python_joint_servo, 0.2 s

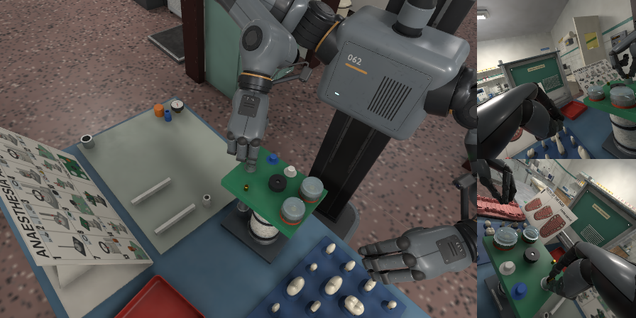R joints 101 88 -85 139 78 -55 60, 504 -102 244, 3 5 -100, 92 39 5, 0, tips 16 34 124, 24 55 125, 6 44 69, -13 41 62. L joints 11 43 7 135 66 -68 22, 529 177 235, 23 -53 -82, -84 32 -44, 0, tips 15 -38 123, 24 -49 124, 6 -50 124, -13 -51 121. Torso joints 610. Base. Camera 849 101 723, -53 -35 -77, -62 78 7
right.servo_j([1.766, 1.537, -1.481, 2.422, 1.355, -0.960, 1.039])
right.gripper.move(0.000)
right.move_thumb(0.016, 0.034, 0.124)
right.move_index(0.024, 0.055, 0.125)
right.move_middle(0.006, 0.044, 0.069)
right.move_ring(-0.013, 0.041, 0.062)
left.servo_j([0.199, 0.744, 0.129, 2.364, 1.152, -1.184, 0.390])
left.gripper.move(0.000)
left.move_thumb(0.015, -0.038, 0.123)
left.move_index(0.024, -0.049, 0.124)
left.move_middle(0.006, -0.050, 0.124)
left.move_ring(-0.013, -0.051, 0.121)
torso.move(0.610)
base.move(0.000, 0.000, 0.000)

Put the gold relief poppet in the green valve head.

right.gripper.move(0.003)
right.move_thumb(0.016, 0.029, 0.124)
right.move_index(0.025, 0.061, 0.126)
right.move_middle(0.006, 0.044, 0.070)
left.move_thumb(0.016, -0.041, 0.122)
left.move_index(0.024, -0.052, 0.124)
left.move_middle(0.006, -0.050, 0.123)
left.move_ring(-0.013, -0.052, 0.121)
